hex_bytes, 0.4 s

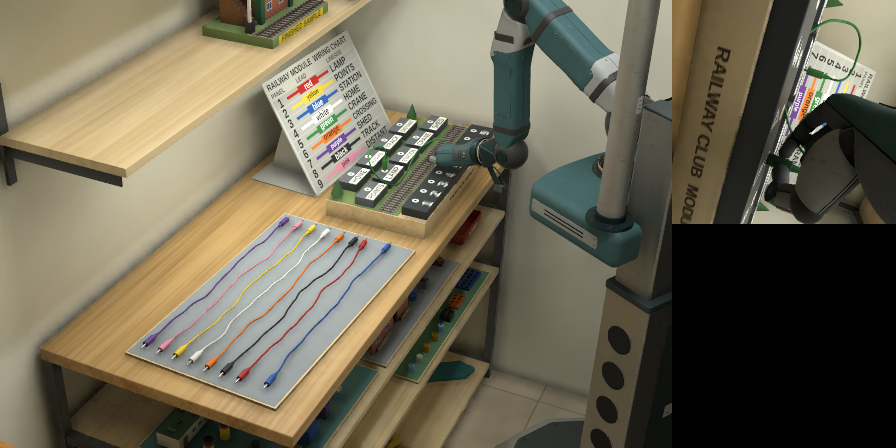R 272 1202 2282, -5 47 88, -100 -6 -3, 3, tips 16 33 107, 18 58 109, 7 45 63. Base. Camera 2102, 0 52 85, 100 0 0

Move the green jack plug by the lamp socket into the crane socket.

6E382C5E479B80A7CAE3E80C7E57F07F28437F28007F886E800800800
